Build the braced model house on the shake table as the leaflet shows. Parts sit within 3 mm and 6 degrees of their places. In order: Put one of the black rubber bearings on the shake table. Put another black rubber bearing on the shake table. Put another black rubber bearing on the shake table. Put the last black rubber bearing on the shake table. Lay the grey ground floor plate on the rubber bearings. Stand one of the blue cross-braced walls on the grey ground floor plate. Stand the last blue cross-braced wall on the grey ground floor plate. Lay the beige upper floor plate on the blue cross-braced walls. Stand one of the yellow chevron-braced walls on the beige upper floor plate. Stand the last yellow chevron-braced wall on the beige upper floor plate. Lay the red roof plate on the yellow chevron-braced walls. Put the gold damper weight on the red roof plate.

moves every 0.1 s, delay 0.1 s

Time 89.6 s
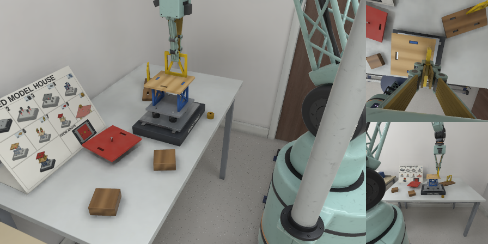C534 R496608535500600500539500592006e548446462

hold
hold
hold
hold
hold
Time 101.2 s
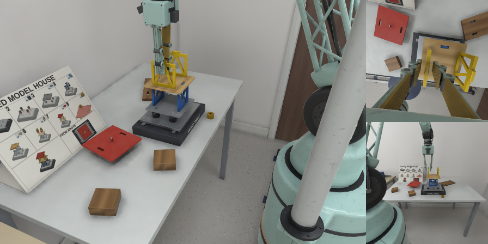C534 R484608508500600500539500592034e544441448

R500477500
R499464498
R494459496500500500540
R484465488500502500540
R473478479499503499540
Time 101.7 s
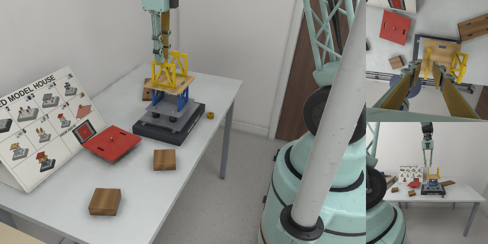C534 R483594507499600501539500592034e550437441

R463492473499504499540
R459502469499505500540
R458512469499505500540
R460521470499504501540
R465531473499503501540
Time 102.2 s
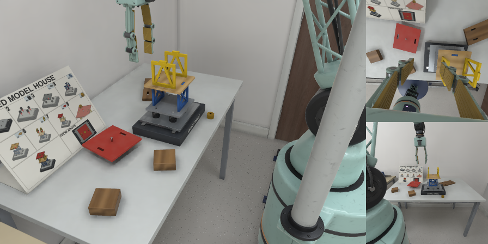C534 R464590493501600501547499588087e542438435

R470539477499503502540
R475547482499503502540
R481549485499502502540
R483551487499502502532
R484551488
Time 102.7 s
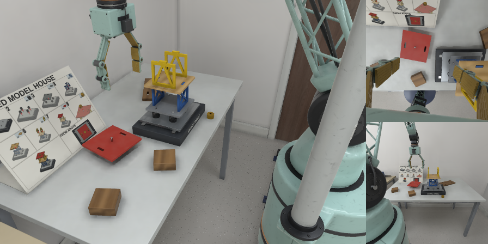C534 R449611481502600501552499586159e523447437

R484551488500502502500
R484552487
R485552488500502502500
R486552488
R488552490500501502500
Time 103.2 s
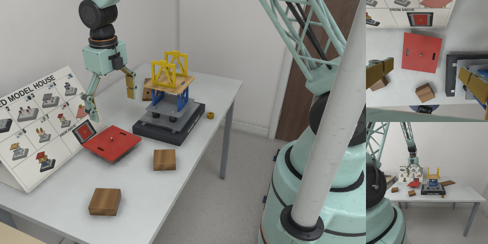C534 R440639474502600500555499584176e504461442

R490550492
R494542495500501502500
R497532496
R499520498
R499512499
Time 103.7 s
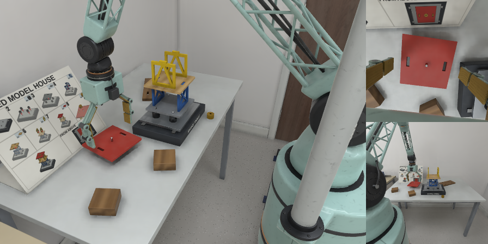C534 R435661471501600500556500583176e488476446

hold
hold
R501500500
hold
R500502500
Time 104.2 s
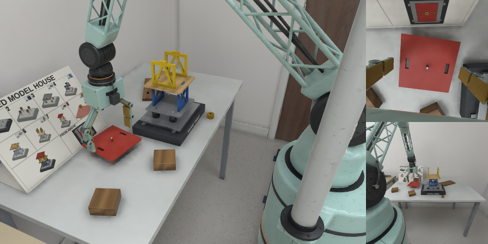C534 R435666470500600500556500583176e487478446

R500507500
R500512501
R500514501
R500512500
R500510500
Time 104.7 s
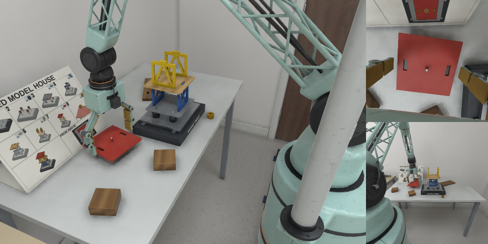C534 R435670471500600500556500583176e485481448

R500506500
R500502500
hold
R500500500500500500460
R500500500500500500460
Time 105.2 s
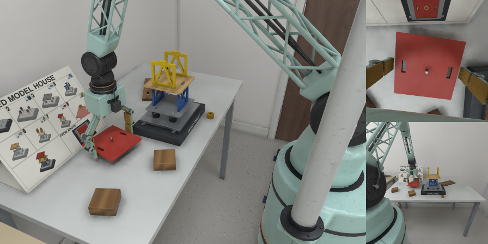C534 R435673471500600500556500583176e483483449

R500500500500500500460
R500500500500500500460
R500500500500500500490
R500500500500500500490
R500500500500500500490
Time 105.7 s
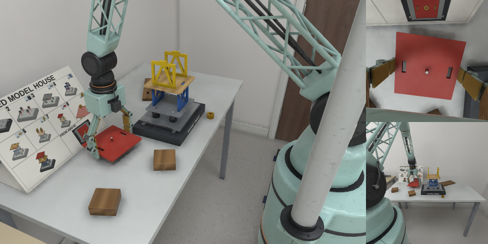C534 R435673471500600500556500583158e483483449

hold
hold
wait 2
R501490500
R501478501
R503465503
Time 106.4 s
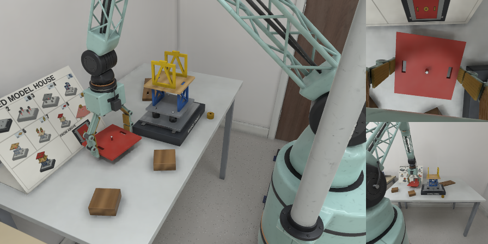C534 R435670471499600500556500583158e484482448

R506458506500499499500
R510452508
R511451510500499499500
R512452512
R513452512499499499500
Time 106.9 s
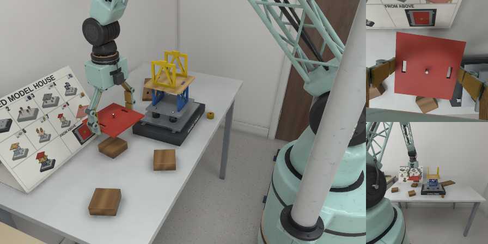C534 R440646475499600501555500584158e499466444

R513451512
R513451512500499498500
R512451513500498498500
R512451513
R513452513500499499500
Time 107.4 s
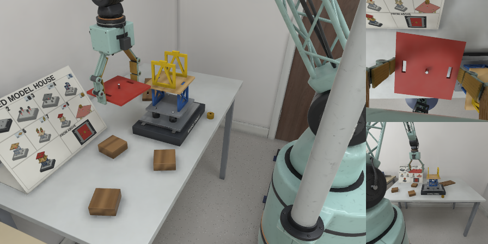C534 R447619481499600500553500585158e518451440

R514453513500499499500
R517455516500498499500
R523460521500498498500
R529472527500497498500
R534483532500497499500
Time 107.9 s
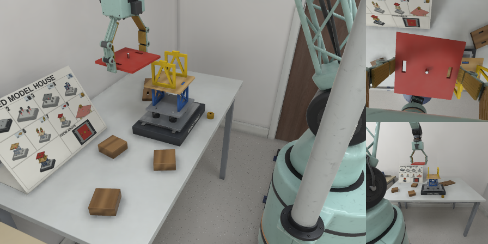C534 R457595491499600500550500587158e535441436

R537493535500497499500
R539497536500496499500
R538500536501496498500
R538501535501497498500
R536507533502497498500
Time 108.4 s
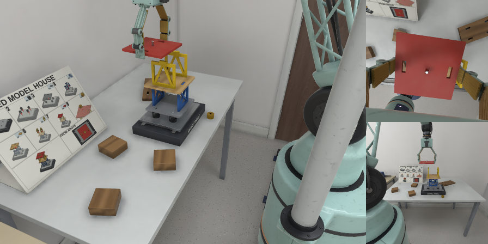C534 R477592510498600499543502590158e547439443

R533513530502497498500
R522518520
R512521511501499499500
R504517505
R502511502
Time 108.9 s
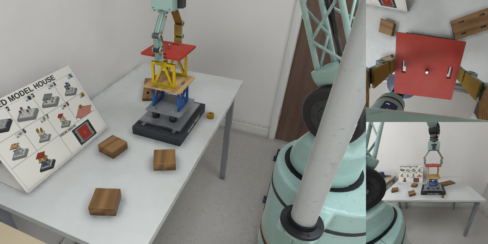C534 R490600521499600499539501592158e550441451

hold
R500501500501500500500
hold
hold
R500500500
R500502500
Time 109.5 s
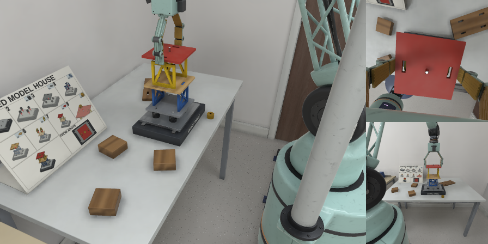C534 R490602521500600500539500592158e549442452

R500504500
R500505500
R500504500
R500504500
R500504500
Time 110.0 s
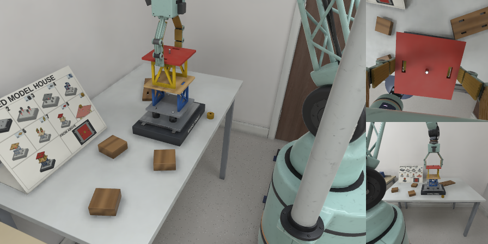C534 R490604521500600500539500592158e548442453

R500505500
R500503500
R500501500
hold
hold
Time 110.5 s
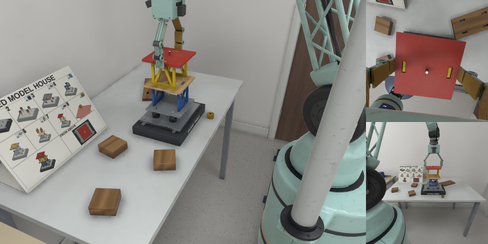C534 R490606521500600500539501592158e547443454

hold
R500501500501500500518
hold
hold
hold
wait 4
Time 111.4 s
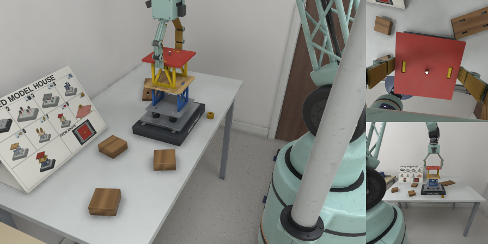C534 R490606521500600500539500592172e547443454

hold
hold
R500489500
R501477500500500500460
R504463500500500500460
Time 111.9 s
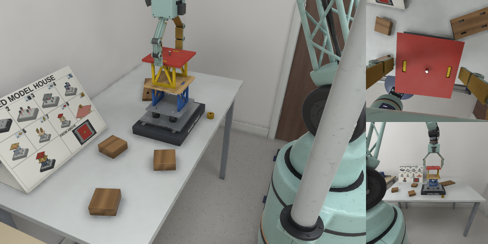C534 R490603521500600500539500592176e548442453

R509457502499499500460
R522460504499498499500
R534469507499498499460
R544486509499497499460
R551501510499497499460
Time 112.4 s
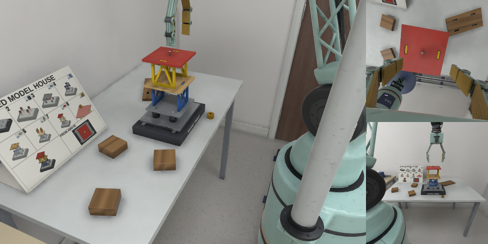C534 R501584524499600500537500593133e560435444

R551511511500497499460
R550518510500497498460
R539530508500497498460
R527543506500498498471
R517551503
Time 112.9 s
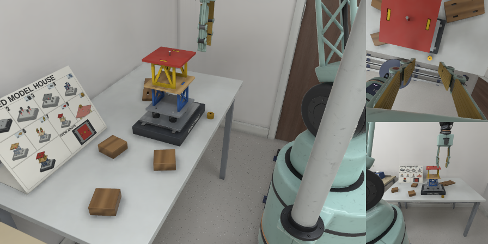C534 R526594529498600499531501595063e570434447

R512553502501499498500
R510554501
R511554501
R510554501
R509554501
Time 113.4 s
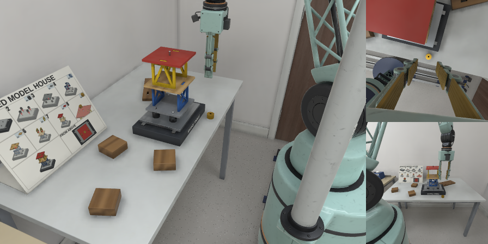C534 R532623530500600499530501595056e564443465

R507554501502499500500
R505554501
R504553501
R504551500
R503542500
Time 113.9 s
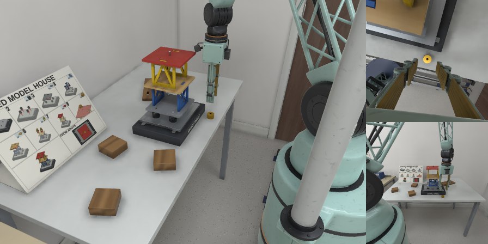C534 R535653531500600499529501596056e556458487

R502531500501499500500
R501520499
R500511499
R500504500
hold
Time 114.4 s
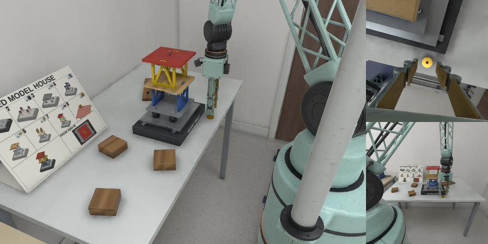C534 R536666531500600500528500596056e551469498

hold
hold
R500507500
R500514500
R500517500
R500515500
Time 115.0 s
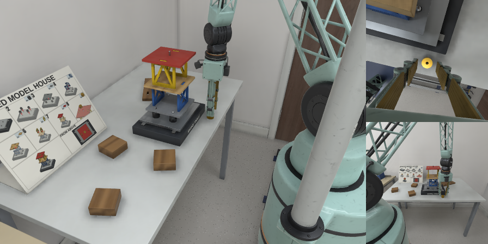C534 R536669531500600500528500596056e550471500

R500510500
R500507500
hold
hold
hold
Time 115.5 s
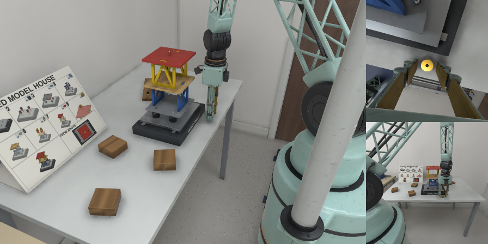C534 R536674531500600500528500596056e548475504

R500500500500500500460
R500500500500500500460
R500500500500500500460
R500500500500500500460
R500500500500500500490
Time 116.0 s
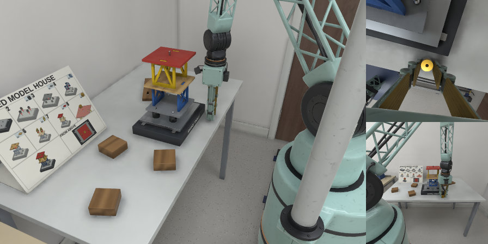C534 R536674531500600500528500596033e548475504

R500500500500500500490
R500500500500500500490
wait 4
R500490500
R500478500
R499465499
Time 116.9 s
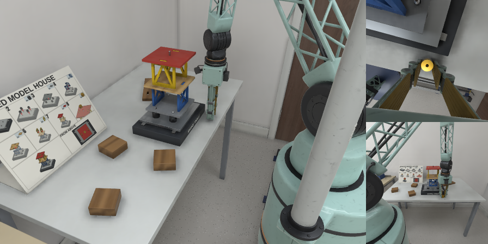C534 R536673531500600500528500596033e549474503

R498457500
R498450499
R497448500
R496448500
R496449500
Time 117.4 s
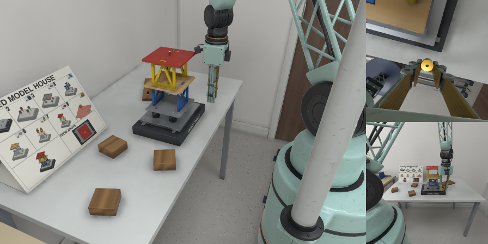C534 R535648531500600501528499596033e556456485

R494449499
R493448498
R491448499
R491449499
R490450499
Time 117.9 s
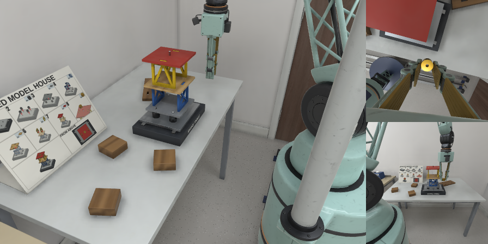C534 R532620530500600501528499596033e564442463

R490449498
R488449498
R484452498
R473462496
R462472493
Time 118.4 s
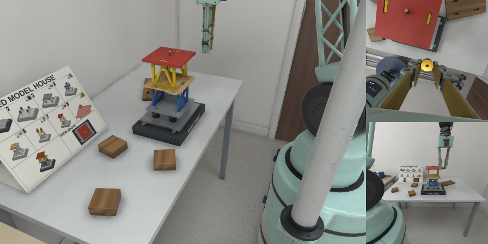C534 R526592528500600501528499596033e570434446

R453482491
R449490490
R449497490
R453503490
R465511493
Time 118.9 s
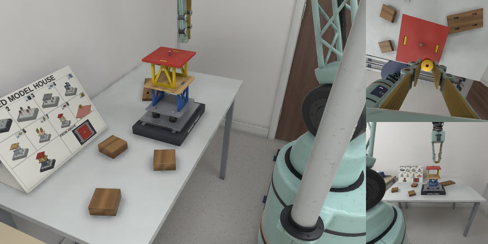C534 R502582523502600501528499596033e561435443

R478516497
R489515499
R496510499
hold
hold
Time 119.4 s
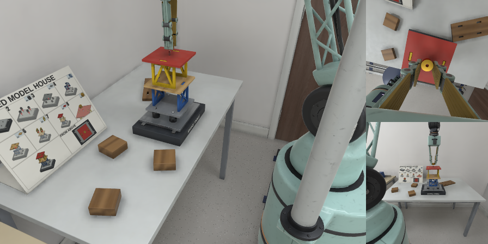C534 R491588521501600500528500596033e554438446

hold
R500501500
R500504500
R500505500
R500505500
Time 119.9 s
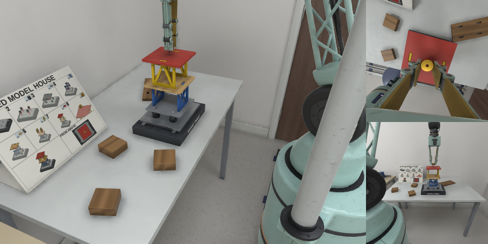C534 R491590521500600500528500596033e554438447

R500504500
R500505500
R500505500
R500505500
R500504500
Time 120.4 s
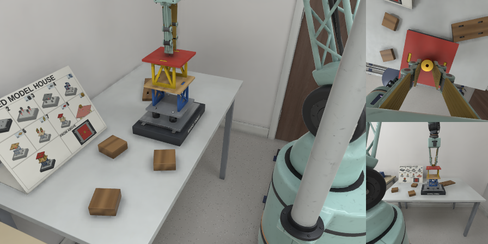C534 R491593521500600500528500596033e553439448

R500504500
R500504500
R500505500
R500503500
R500501500
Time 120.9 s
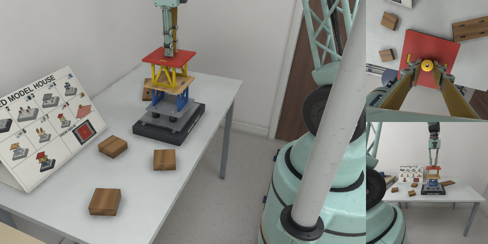C534 R491596521500600500528500596033e552439449

hold
hold
R500501500500501500523
hold
hold
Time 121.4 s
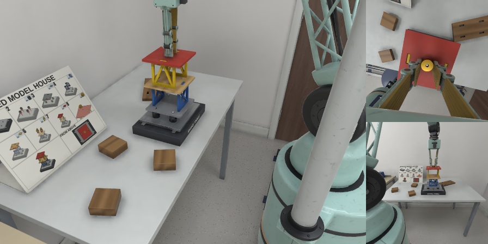C534 R491596521500600500529500596033e552439449

hold
hold
hold
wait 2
R500489500
R501478498
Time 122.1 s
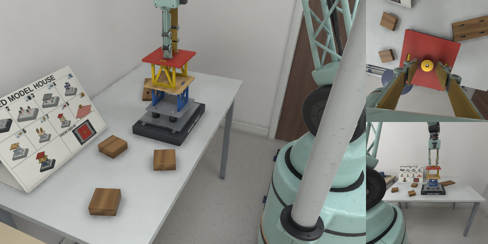C534 R491596521500600500529500596056e552439449

R506467492
R512464486
R521468476
R526478469
R524486471
